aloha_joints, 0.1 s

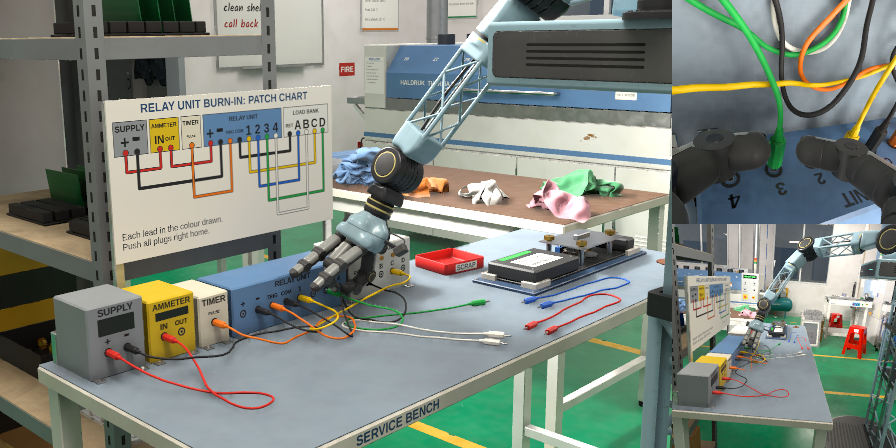R joints 34 89 36 83 -37 15 -98, 776 16 51, 19 41 -89, -24 90 37, 17, tips 0 -22 158, 30 119 161, 0 19 160, -30 120 161. Torso joints 848. Base. Camera -629 1091 571, 78 -59 -21, -61 -79 -1
[0.595, 1.552, 0.625, 1.452, -0.640, 0.260, -1.707, 0.11, 0.000, -0.022, 0.158, 0.030, 0.119, 0.161, 0.000, 0.019, 0.160, -0.030, 0.120, 0.161, 0.848, 0.000, 0.000, 0.000]

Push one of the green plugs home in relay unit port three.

[0.608, 1.566, 0.640, 1.446, -0.647, 0.272, -1.727, 0.11, 0.000, -0.021, 0.158, 0.030, 0.124, 0.157, 0.000, 0.019, 0.161, -0.030, 0.123, 0.158, 0.848, 0.000, 0.000, 0.000]
